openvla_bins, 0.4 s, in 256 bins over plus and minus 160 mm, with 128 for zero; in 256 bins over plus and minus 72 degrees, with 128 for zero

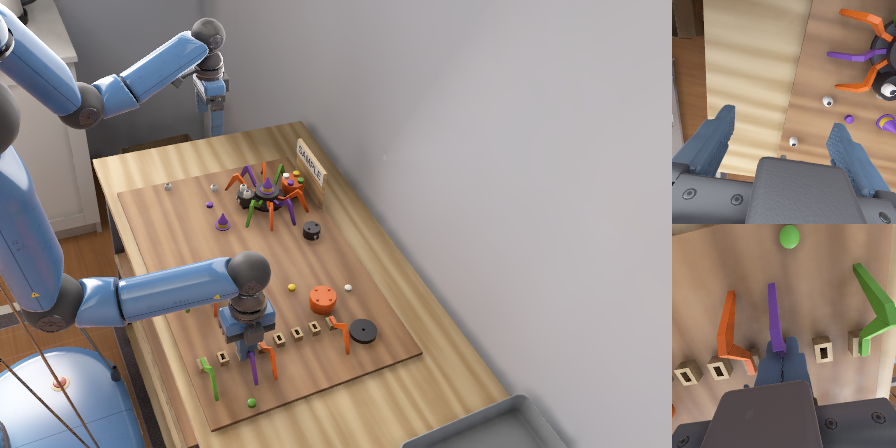R -175 247 1293, -12 73 67, -89 22 -39, 6. L -312 -259 1640, -12 73 67, 45 64 -62, 94. Camera 1119, 12 -73 -67

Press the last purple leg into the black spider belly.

126 88 108 131 111 112 0 128 128 128 128 128 128 255
